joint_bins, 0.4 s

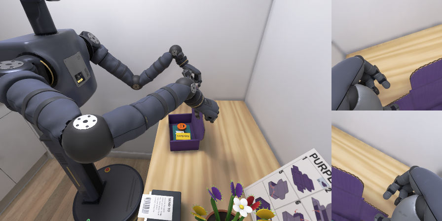R joints 81 36 -87 89 63 -52 64, 640 -80 245, -6 34 -94, 100 6 -4, 16, tips 15 25 123, 16 68 125, 6 43 73, -10 40 65, -21 39 59. L joints 36 12 -2 94 26 -92 19, 629 209 242, -1 -34 -94, -100 -6 4, 17, tips 15 -24 125, 15 -69 125, 6 -43 74, -10 -40 66, -22 -39 60. Torso joints 788. Base. Camera 511 -621 660, -5 82 -57, 100 3 -4

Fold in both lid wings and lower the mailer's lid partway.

130 125 125 123 130 130 127 41 128 126 128 128 131 128 128 128 129 128 128 129 128 128 128 128 128 128 128 128 128 128 45 128 128 128 128 128 128 128 128 128 128 128 128 128 128 128 128 128 128 128
